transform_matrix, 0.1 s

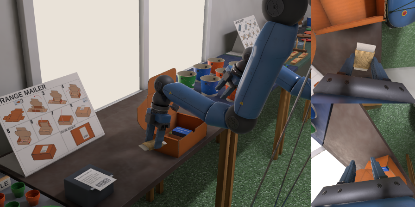R 441 -238 935, 55 -1 -84, -73 48 -48, 45. L 503 203 852, 8 19 -98, -93 36 0, 49. Base. Camera -215 1233 1513, 53 -76 -37, -82 -57 1
right matrix: -0.407 -0.731 0.547 0.441 -0.875 0.483 -0.005 -0.238 -0.261 -0.481 -0.837 0.935; gripper: 0.045
left matrix: -0.353 -0.932 0.077 0.503 -0.914 0.361 0.187 0.203 -0.202 -0.004 -0.979 0.852; gripper: 0.049
base: 0.000 0.000 0.000

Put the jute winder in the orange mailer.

right matrix: -0.407 -0.731 0.548 0.441 -0.875 0.484 -0.005 -0.238 -0.261 -0.481 -0.837 0.935
left matrix: -0.618 -0.775 0.131 0.486 -0.758 0.632 0.162 0.167 -0.208 0.001 -0.978 0.881; gripper: 0.044
